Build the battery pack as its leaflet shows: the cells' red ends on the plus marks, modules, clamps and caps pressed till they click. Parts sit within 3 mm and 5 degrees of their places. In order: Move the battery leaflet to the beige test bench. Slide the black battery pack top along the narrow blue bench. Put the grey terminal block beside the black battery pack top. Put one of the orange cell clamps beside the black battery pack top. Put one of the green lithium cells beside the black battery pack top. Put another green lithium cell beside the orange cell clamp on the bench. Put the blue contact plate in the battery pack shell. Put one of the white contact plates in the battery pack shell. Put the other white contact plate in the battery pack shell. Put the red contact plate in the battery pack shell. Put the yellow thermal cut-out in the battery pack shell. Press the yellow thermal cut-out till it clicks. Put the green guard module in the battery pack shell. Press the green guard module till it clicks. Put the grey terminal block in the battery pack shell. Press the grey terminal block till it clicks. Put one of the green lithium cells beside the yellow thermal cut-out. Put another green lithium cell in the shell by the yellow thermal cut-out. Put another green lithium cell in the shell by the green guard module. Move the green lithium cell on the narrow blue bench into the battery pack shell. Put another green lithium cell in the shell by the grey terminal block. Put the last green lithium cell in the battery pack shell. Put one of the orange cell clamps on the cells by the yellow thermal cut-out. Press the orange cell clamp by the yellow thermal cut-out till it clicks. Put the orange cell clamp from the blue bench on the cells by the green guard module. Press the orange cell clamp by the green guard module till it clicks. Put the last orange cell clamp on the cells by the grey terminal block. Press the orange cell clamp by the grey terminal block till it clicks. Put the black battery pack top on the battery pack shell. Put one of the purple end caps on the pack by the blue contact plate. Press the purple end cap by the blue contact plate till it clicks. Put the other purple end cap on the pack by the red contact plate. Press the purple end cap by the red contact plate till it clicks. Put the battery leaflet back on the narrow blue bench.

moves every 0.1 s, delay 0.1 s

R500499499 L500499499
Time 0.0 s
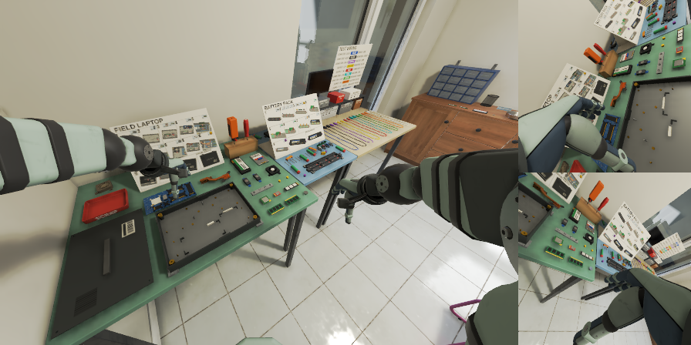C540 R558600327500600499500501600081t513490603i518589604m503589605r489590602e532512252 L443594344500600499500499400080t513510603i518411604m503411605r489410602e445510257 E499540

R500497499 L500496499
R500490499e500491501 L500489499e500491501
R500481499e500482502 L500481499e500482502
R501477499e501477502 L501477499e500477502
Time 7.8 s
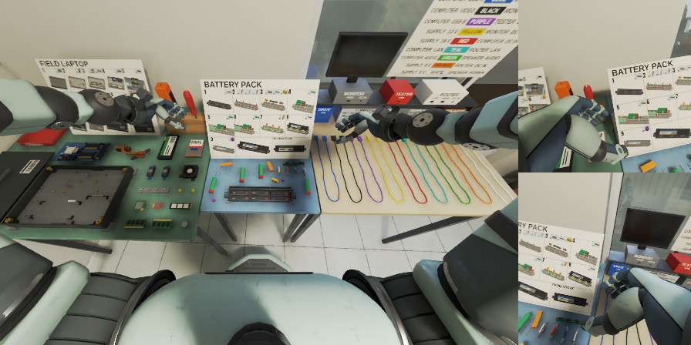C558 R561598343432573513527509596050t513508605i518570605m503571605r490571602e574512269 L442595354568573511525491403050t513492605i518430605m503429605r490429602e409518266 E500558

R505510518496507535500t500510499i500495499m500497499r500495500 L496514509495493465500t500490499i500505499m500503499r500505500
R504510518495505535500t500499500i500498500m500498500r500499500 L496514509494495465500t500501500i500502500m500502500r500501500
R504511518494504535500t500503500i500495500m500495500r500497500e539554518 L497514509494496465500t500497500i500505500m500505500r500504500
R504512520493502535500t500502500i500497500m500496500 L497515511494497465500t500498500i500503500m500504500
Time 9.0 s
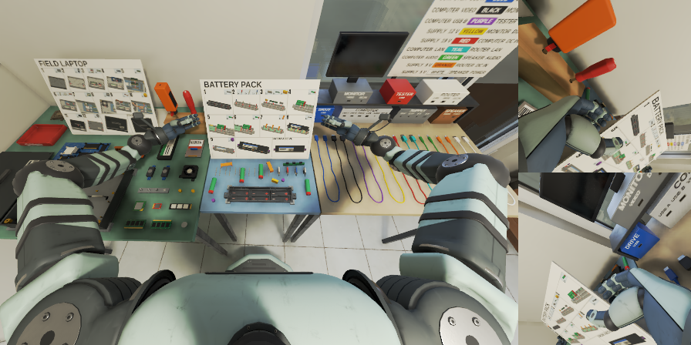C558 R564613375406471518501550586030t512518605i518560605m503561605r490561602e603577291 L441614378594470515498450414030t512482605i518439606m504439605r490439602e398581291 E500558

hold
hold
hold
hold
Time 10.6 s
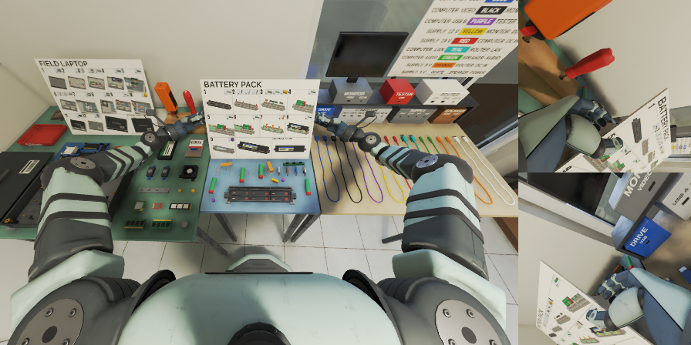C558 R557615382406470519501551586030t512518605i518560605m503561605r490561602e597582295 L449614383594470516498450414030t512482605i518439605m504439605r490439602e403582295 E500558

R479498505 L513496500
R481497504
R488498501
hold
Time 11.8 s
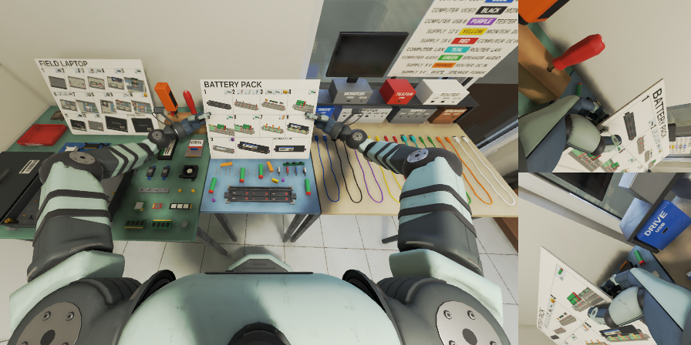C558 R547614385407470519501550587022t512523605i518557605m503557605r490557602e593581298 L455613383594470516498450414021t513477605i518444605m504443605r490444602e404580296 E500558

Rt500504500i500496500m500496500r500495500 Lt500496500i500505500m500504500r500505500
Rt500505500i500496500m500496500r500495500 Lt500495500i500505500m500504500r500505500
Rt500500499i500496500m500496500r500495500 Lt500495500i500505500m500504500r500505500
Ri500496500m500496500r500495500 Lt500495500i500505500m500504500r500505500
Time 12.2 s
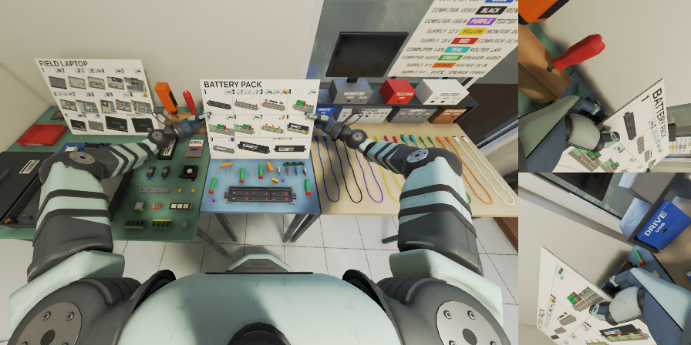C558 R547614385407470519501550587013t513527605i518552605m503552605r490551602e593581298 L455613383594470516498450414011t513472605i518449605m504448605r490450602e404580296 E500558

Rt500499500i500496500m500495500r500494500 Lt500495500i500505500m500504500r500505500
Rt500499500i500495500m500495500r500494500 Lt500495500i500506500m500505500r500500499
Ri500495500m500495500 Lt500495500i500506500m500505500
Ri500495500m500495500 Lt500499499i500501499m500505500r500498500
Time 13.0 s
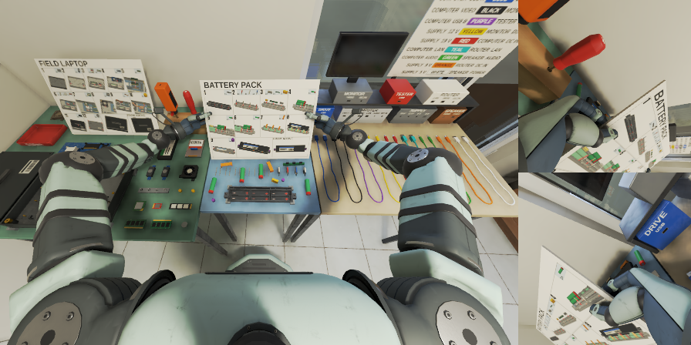C558 R547614385407470519501550587002t513528604i518542605m503543605r490542602e593581298 L455613383594470516498449414000t512467605i518457606m503455605r489452602e404580296 E500558

Rt501516494i499490496m500496498r500496500 Lt506463478i497521489m501508495r501504498
Rt504528486i498483491m501492495 Li496523488m500509495
Rt504531483i498482490m501492495r501494497 Lt505465479i497523488r500503499
Ri498482490m500492496r502492496
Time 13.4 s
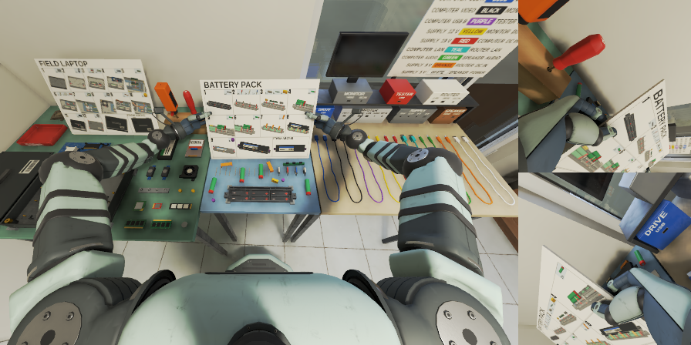C558 R547614385407470519501550587000t513531603i518541605m504541604r489541603e593581298 L455613383594470516499450414000t513465604i518456606m503455605r490454601e404580296 E500558

Rt504530484i498481490
Rr502493496
R500500498
hold
Rt504531483r501495497
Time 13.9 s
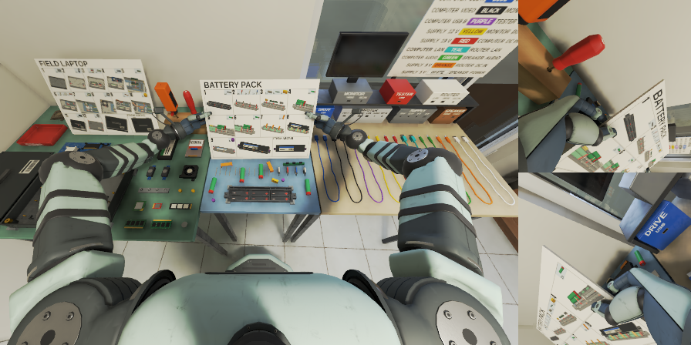C558 R547614385407469519501550587000t513531603i517540605m502540604r490540602e593581298 L455613383594470516499450414000t512465605i518456606m502455605r490454601e404580296 E500558

R500499498 L500498499
R500494498 L500494499
R500488498 L501487498
R500479498 L501479498
R500473498 L500474498
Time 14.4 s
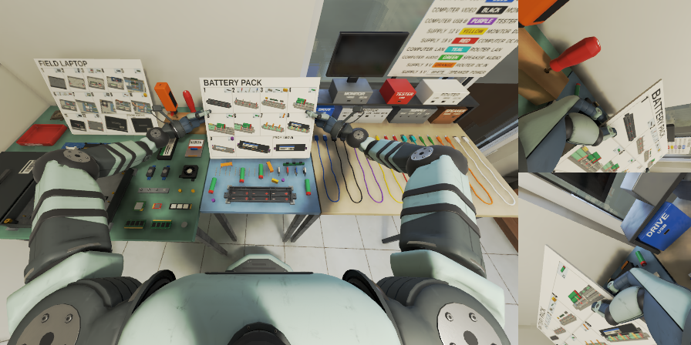C558 R547612385407470519501550587000t512531603i517540605m502540604r491540602e593579298 L455610383594470516499449414000t512465604i518456606m502455605r490455601e403578295 E500558

R500470498 L500471498
R500474498 L500475498
R500484498 L500484498
R500494499i498481489r500496497
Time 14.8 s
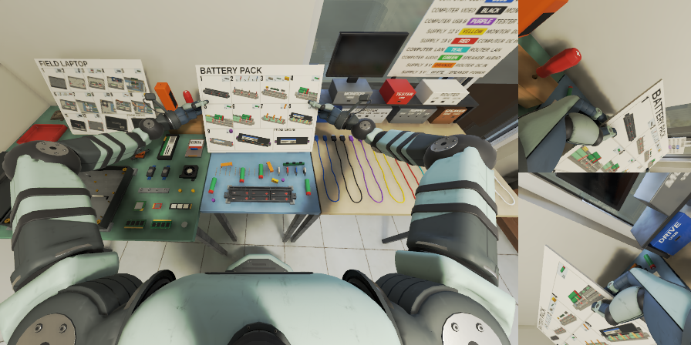C558 R547601385407469519501550587000t512531603i517540605m502540604r491540602e595569297 L455600383594470516499450414000t512465604i518456606m502455605r490455601e401570294 E500558

L500498499
hold
hold
Lm503510495
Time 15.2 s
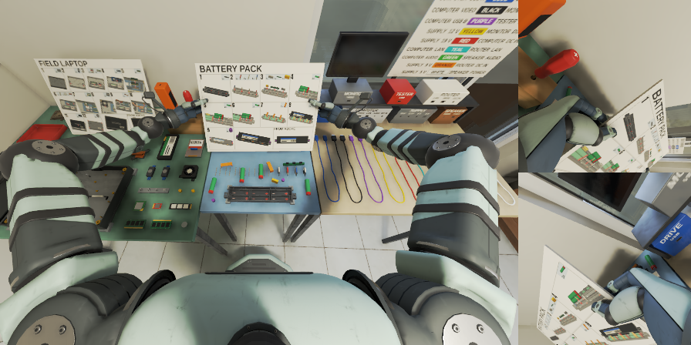C558 R547601385407470519501550587000t512531603i518540605m502540604r490540602e595569296 L455599383594470516499449414000t512465605i518456606m502455605r490455601e401568294 E500558

R501498497
R501497497 L500498498
Lm498508496
hold
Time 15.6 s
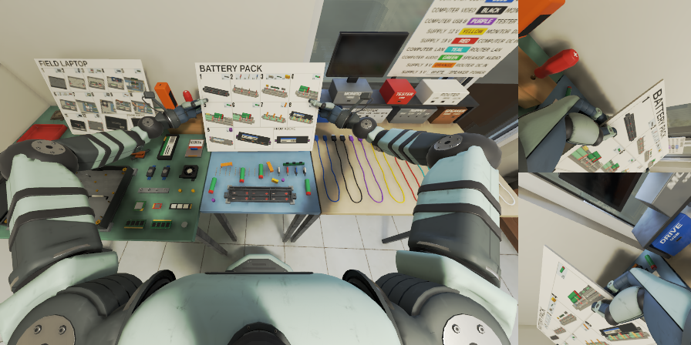C558 R547601384407469518501550587000t512531603i518540605m502541604r490540602e595568296 L455599383594470516498450414000t513465605i518456606m507455605r490455601e401568294 E500558

Ri498480489r501497498
Lt506465479i497524487m500510495
B500498500
B499493500
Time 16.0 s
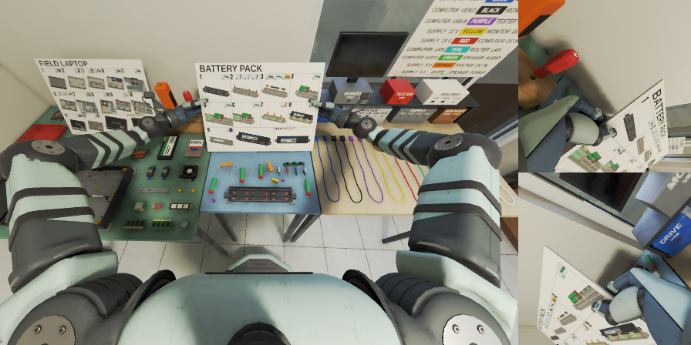C558 R547601384407470519501550587000t512531603i517540605m502541604r490541601e596568296 L455599383594470516499450414000t512465605i518456606m502455605r490455601e401568294 E500558

B497486500
Rt505530484i498480488m502492495r500498499 B495478500
B493471499
L503497497 B491464499
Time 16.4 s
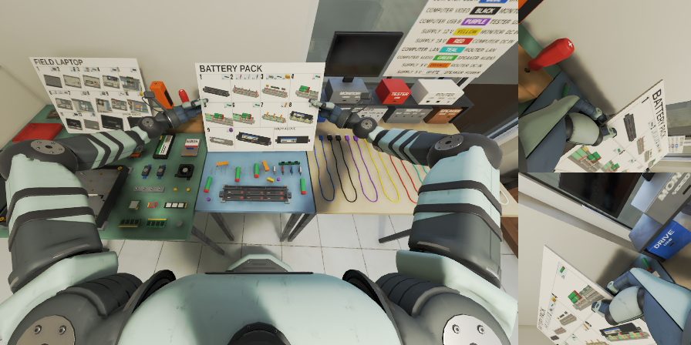C558 R548600384406470519501550587000t513531603i517540605m504541604r490541601e595568296 L455599383594470516498450414000t512465605i518456606m501455605r490455601e401568294 E500558

Rm499494497 Lm503510494 B490457499
R501499498 B489451499
B488446499
B487441499
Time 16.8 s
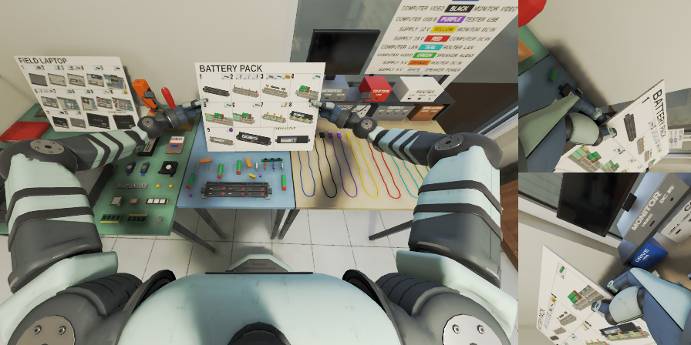C558 R547601384407470519501550587000t513531603i518540605m504541605r490541602e593568297 L455599383594470516499450414000t512465605i518456606m502455605r490455601e399568294 E500558

Rm500493496 B486437499
B485433499
B485431499
Rm502492495 B485429499
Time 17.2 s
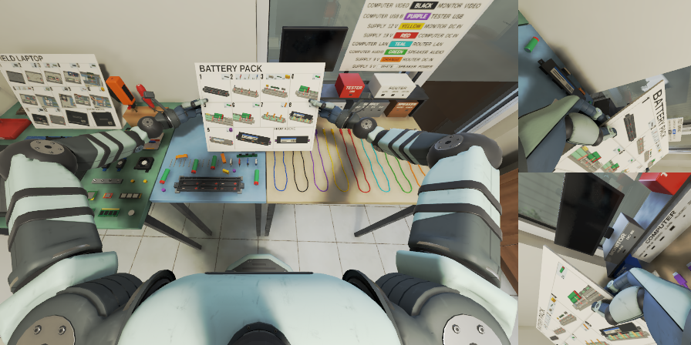C558 R547601384407470519501550587000t513531603i518540605m502541604r490541602e592568297 L455599383594470516499450414000t512465605i518456606m502455605r490455601e398568294 E500558

B484428498
B483428498
B484429499
Ri498479488m500493496 B485430499
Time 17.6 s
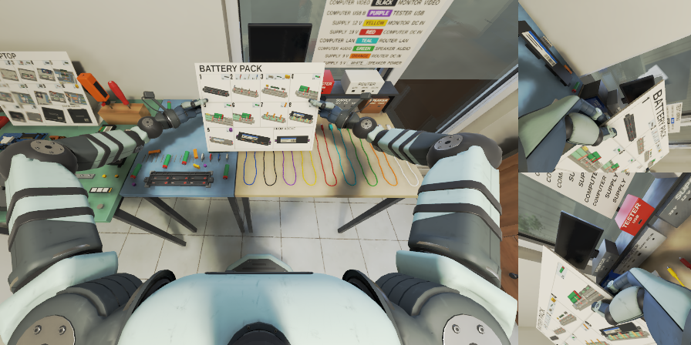C558 R547601384407470519501550587000t513531603i518540605m504541604r490541602e592568297 L455599383594470516499450414000t512465605i518456606m502455605r490455601e397568294 E500558

B485432499
B485435499
B486440499
B487444499
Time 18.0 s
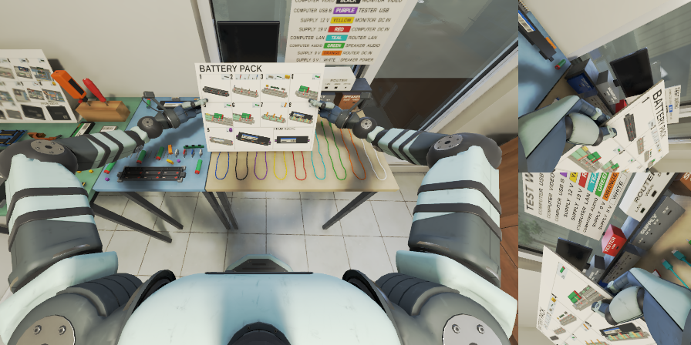C558 R547601385407469519501550587000t512531603i517540605m502541604r490541602e592568297 L455599383594470516499449414000t512465605i518456606m502455605r490455601e397568294 E500558

Rm502492495 B489449499
B490454499
B491461499
B493468500
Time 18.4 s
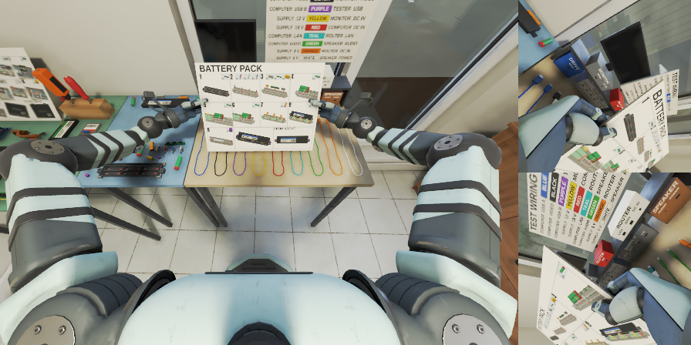C558 R547601385407469519501550587000t513531603i517540605m503541604r490541602e593568297 L455599383594470516499450414000t512465605i518456606m502455605r490455601e398568294 E500558

B495475500
B496483500
B498491500
hold
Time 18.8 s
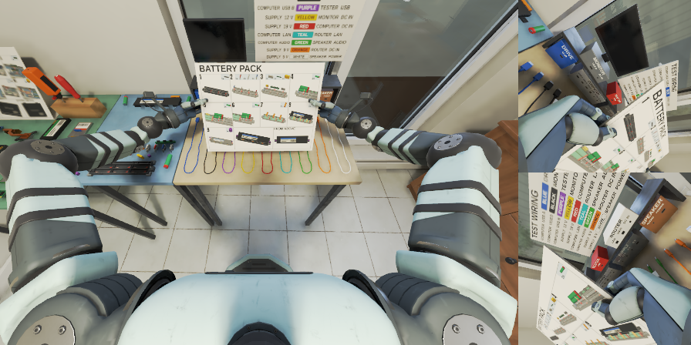C558 R547601385407469518501550587000t513531603i517540605m503541604r490541602e594568297 L454599383594470516499450414000t512465605i518456606m502455605r490455601e399568294 E500558

Ri498479487m501493496r500498500
hold
hold
hold
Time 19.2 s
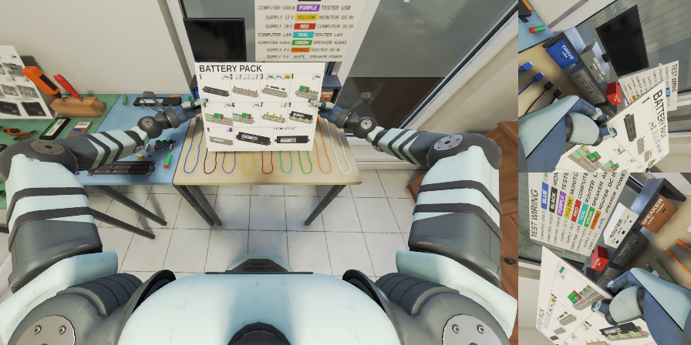C558 R547601384407470518501550587000t513531603i517540605m504541604r489541602e596568296 L455599383594470516499450414000t512465605i518456606m502455605r490455601e401568293 E500558

R501506498m500494497r501497499 L501506498
R500514498 L500514498
R499520499 L500520499
R499520499 L500520499
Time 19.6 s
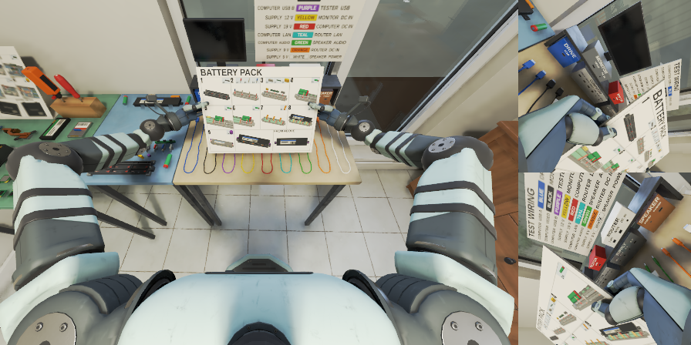C558 R547605385407470519501550587000t513531603i518540605m505541604r490541602e595571297 L455603383594470516499450414000t512465605i518456606m502455605r490455601e401570294 E500558

R499517498 L500517498
R499512497 L500513498
R500509497 L500509498
R500507498 L501506498
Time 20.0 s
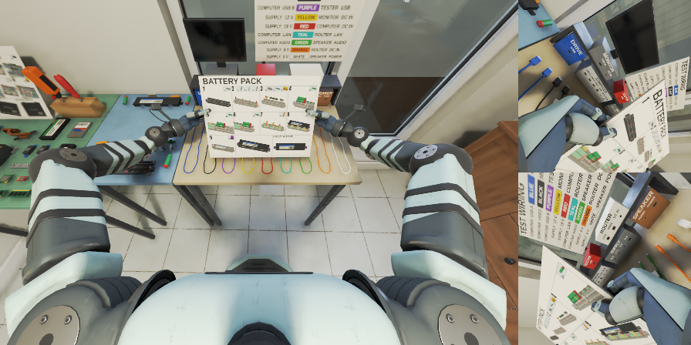C558 R547612384407470519501550587000t513531603i518540605m505541604r490541602e594577298 L455610383594470516499450414000t512465605i518456606m502455605r490455601e403576295 E500558

L501502498
hold
L500500498
hold
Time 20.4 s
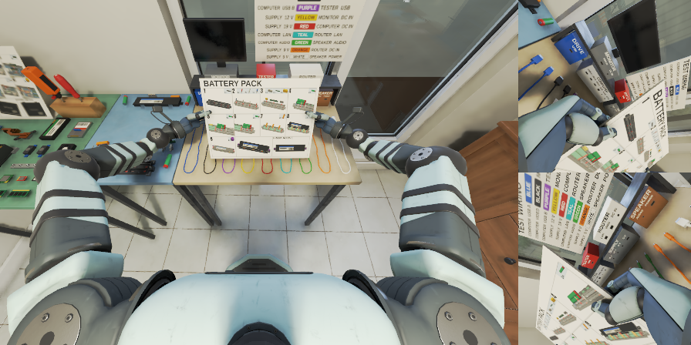C558 R547613384407470519501550587000t513531603i518540605m505541604r490541602e593579298 L455611383594470516499450414000t512465605i518456606m502455604r490455601e403578296 E500558

hold
hold
hold
R499499499 L501499499
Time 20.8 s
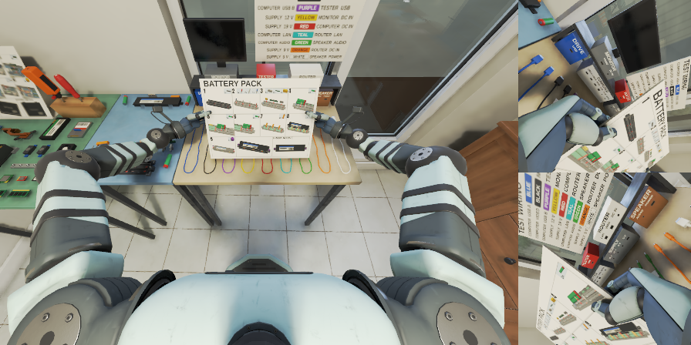C558 R547613385407470519501550587000t513531603i518540605m505541604r490541602e593579298 L455612383594470516499450414000t512465605i518456606m502456604r490455601e403578296 E500558

hold
hold
hold
Rt502516494i499489495m500497499r500498499 Lt503481492i498513495m501505498r500502499
Rt500499500i500499500m500499500r500499500 Lt499500500i500501500m500501500r500501500
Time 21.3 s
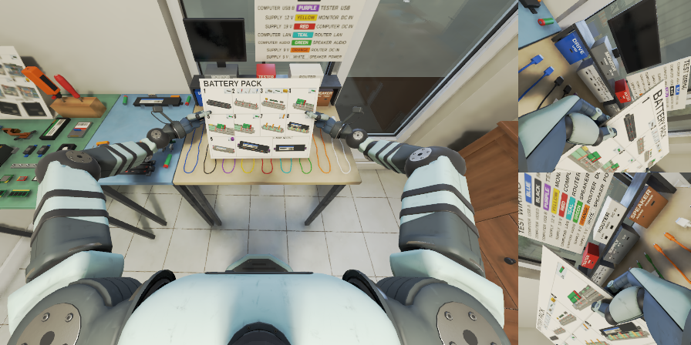C558 R547614385407470519501550587000t513531603i518540605m505541604r490541602e593579298 L455612383594470516499450414000t512465605i518456606m502456604r490455601e404578296 E500558

Ri500501500m500501500r500501500 Lt500501500i501500500m500499500r500499500
L501500499i502499500
Rt500500499i501501500m500502500r500502500 Lt501499499i501497500m500498499r500498500
Ri501505501r500502500 Lt500499499i501495501m500498500r500498500
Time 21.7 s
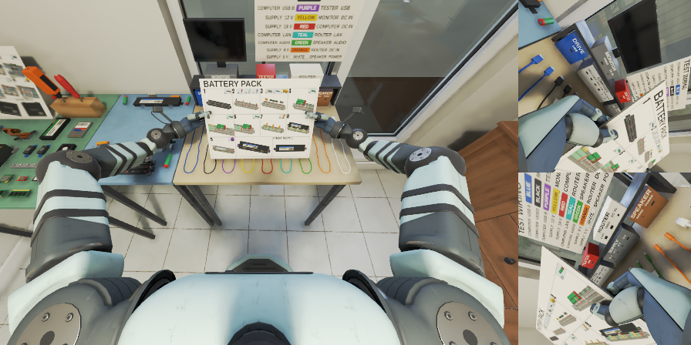C558 R547614385407470519501550587001t513528604i517541605m505542605r490541603e593580298 L455612383594470516499449414001t512469605i518456606m502455605r490454601e404579296 E500558

Rt501497500i501508500m501505500r500506500 Lt500503499i501493499m500495500r500495500
Rt500493500i501517498m500511500r500508500 Lt500507499i500487498m500492501r500491500
Rt500490501i501520497m499514501r500511500 Lt500510500i500488497m500489501r500491500
Rt500491501i500519498m499513501r500513500 Lt500511500i500488499m501488500r500490501
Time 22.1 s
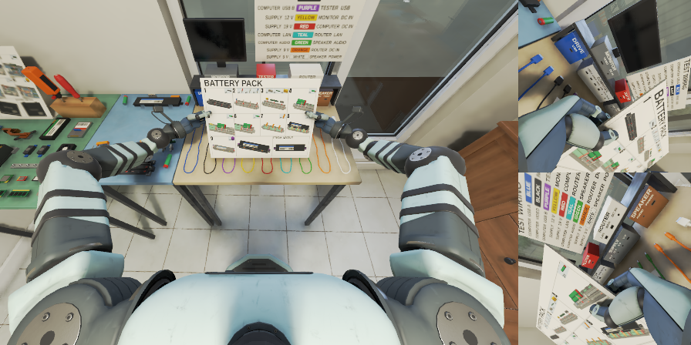C558 R547613385407469519501550587010t513525604i518547605m505547605r490547602e593579298 L455612383594470516498450414008t512471604i518451605m502450605r490449601e404579296 E500558

Rt500495501i499507501m499508500r500511500 Li500494501m501492500r500491501
Rt500499500i499500502m499504500 Lm501497500r500495501
Rt500501500 Lr500499500
Ri500498501
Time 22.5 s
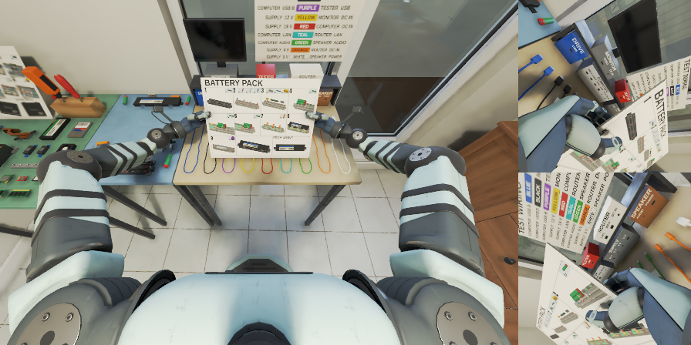C558 R547613385407470519501550587032t513517604i518563604m504560605r490560602e593579298 L455612383594470516498450414029t512481604i518439605m503439605r489438602e404579296 E500558

hold
hold
R505501497 L495500497
R515504495 L485503496
R523506494 L477506495
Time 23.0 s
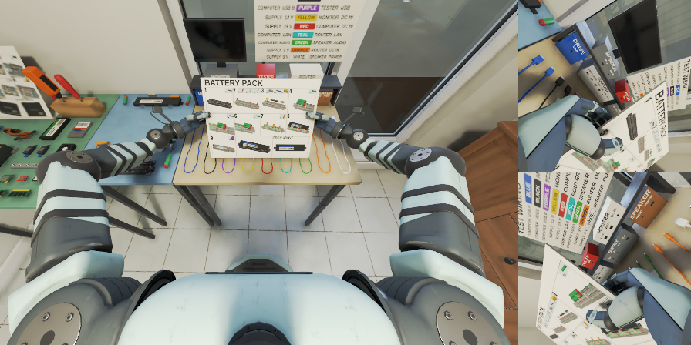C558 R548614384407470519501550587030t513518604i518561605m503560605r490561602e593580298 L453612383594470516498449414030t512482604i518439605m503439605r490439602e404579296 E500558

R526508494 L474508494
R525505489 L474505490
R524500482 L476500483
R518491473 L483492473
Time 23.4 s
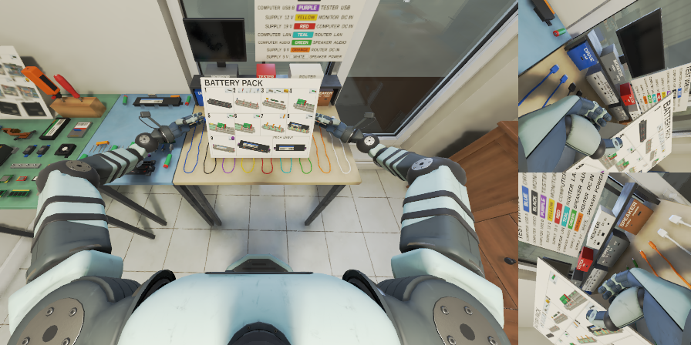C558 R559617381407470519501550587030t513518604i518561605m503560605r490561602e597585295 L442615380594470516499449414030t512482604i518439605m503439605r490439602e401583293 E500558

R509483464501499500500 L492483464
R502479460505495501500 L497478460505505499500
R501481459511487502500 L498480460512512499500
R501488469514484501500e507520492 L498488469514515499500
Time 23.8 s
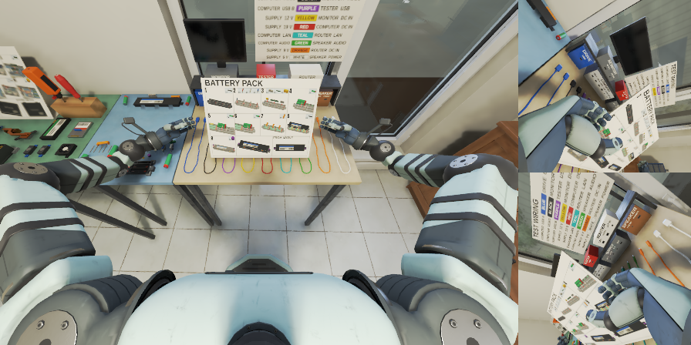C558 R562610367406468513496546589030t513518604i518561605m503560605r490561602e605574290 L439608366594469510494454412030t512482604i518439605m503439605r490439602e392574286 E500558

R502495483513487500500e502529496 L500495483512513499500
R502499491510490500500e497529499 L500499492510511500500
R500499493509491500500e492532503 L500499494509510500500
R499498493509491500500e488535504 L500498493509509500500e510531504
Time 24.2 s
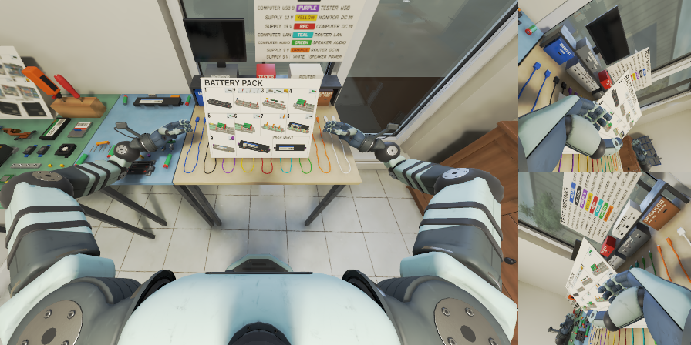C558 R563608359406467490480530593030t513518604i518561605m503560605r490561602e607583287 L438606358594468488478469407030t512482604i518439605m503439605r490439602e392581285 E500558

R499499493509491500500e484540502 L500498493509508500500
R499499494508492499500e483539501 L501498494508508500500
R501500495507493499500 L501500495507507501500
R501500496507494499500 L500501496507506501500
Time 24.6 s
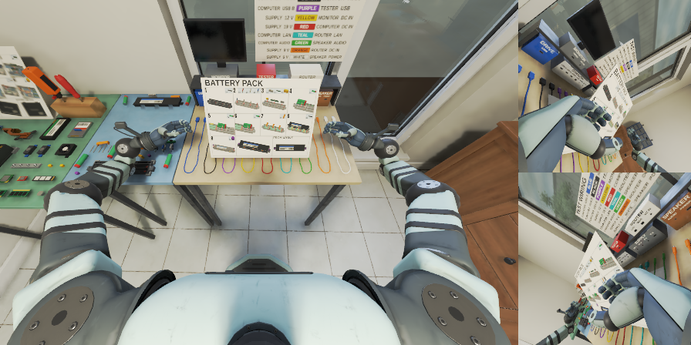C558 R563608357408471475468519593030t513518604i518561605m503560605r490561602e601597288 L438606356592471473466480408030t512482604i518439605m503439605r490439602e397594287 E500558

R502499495508494499500 L499499496507506501500
R500497495508494499500 L500498494508507501500
R500497494508493499500 L500497494508507501500
R500498495508493499500 L500498495508507501500
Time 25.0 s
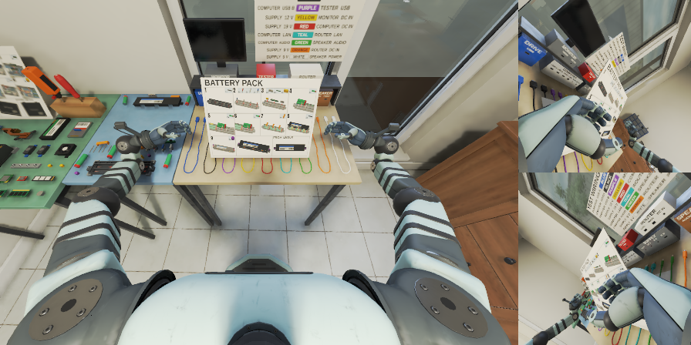C558 R564608355410475464461510591030t513518604i518561605m503560605r490561602e598605287 L437607354589476462458489410030t512482604i518439605m503439605r490439602e402603287 E500558

R500498494512490496500 L500498494512510504500
R501498490519484493500e486493514 L500498491520516507500e514496514
R502497487525480491500e487484518 L499498487525519509500e514487517
R503496485527480490500e489478518 L499497485527520510500e511480517
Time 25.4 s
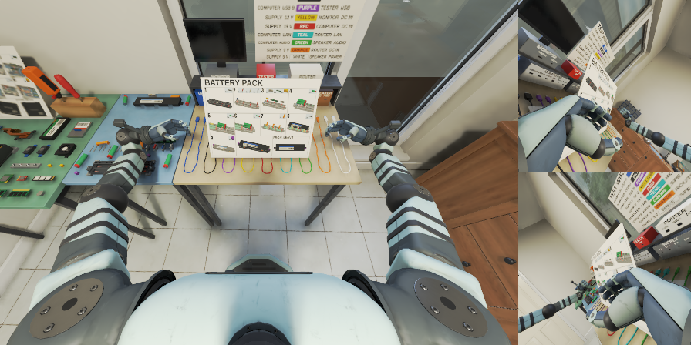C558 R565609352417491444444494583030t513518604i518561605m503560605r490561602e595605290 L437607351582493443443505418030t512482604i518439605m503439605r490439602e405604290 E500558

R503495484528481487500e495475514 L499497485528518512500e505476514
R502496483528483485500e504474508 L499496484529516514500e498475508
R502496483529485484500e513472501 L499497484529514516500e490473502
R502497483529487483500e518469496 L499497483528513517500e484469497
